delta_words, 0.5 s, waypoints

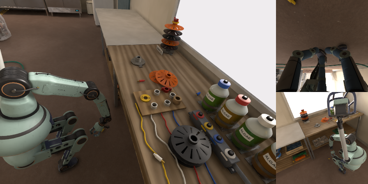R -298 1181 671, -50 85 -16, -14 -26 -95, 20, tips 0 -18 147, 16 9 147, -16 9 147. Base. Camera 1324, 7 67 74, 99 -10 0

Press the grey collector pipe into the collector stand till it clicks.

R right 28 up 1 away 13 tipaway 2 ccw 1 tipright 7 open 14t500493500i506504500m494504500 B499500500
